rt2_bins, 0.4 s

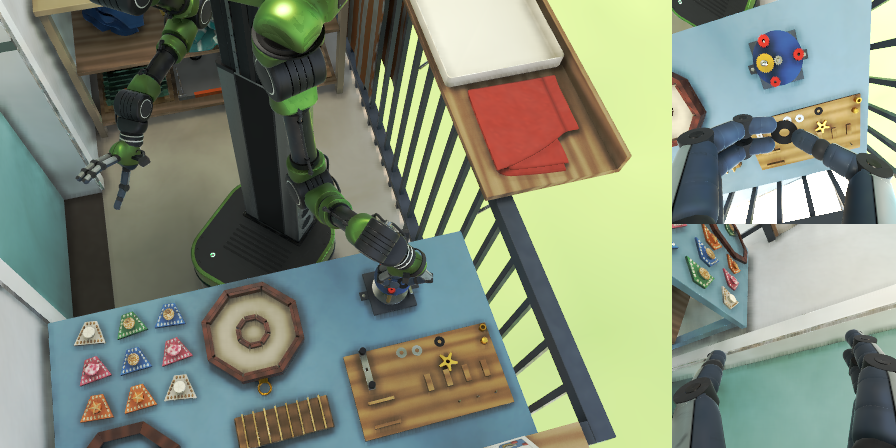R 391 -169 226, 99 7 -15, 16 -26 95, 126, tips 0 -75 146, 12 74 147, -12 74 147. L 221 615 245, -2 4 -100, -42 91 5, 15, tips 0 16 130, 12 -16 131, -12 -16 131. Base. Camera 811 724 1674, -40 -20 -89, -51 86 3

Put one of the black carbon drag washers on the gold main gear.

0 128 128 128 128 128 128 0 128 128 128 128 128 128 128 128 128 103 96 89 128 128 89 255 128 128 128 128 128 128 128 128 128 128 128 128
